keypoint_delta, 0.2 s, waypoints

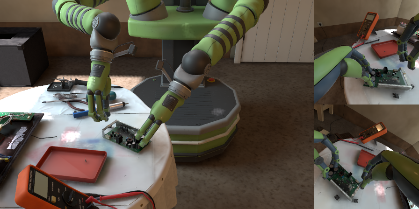R -159 521 801, 4 100 3, -33 4 -94, 11, tips 15 28 146, 23 54 144, 6 54 144. L -48 567 763, -48 87 14, 27 0 96, 28, tips 15 -19 147, 24 -58 144, 7 -65 142. Camera 604, -1 52 85, 100 2 0

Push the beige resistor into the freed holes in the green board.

R499497499502500505499500497t500500499i500500500m500500500 L500506501496500485504500515t501473499i495521491m500505498
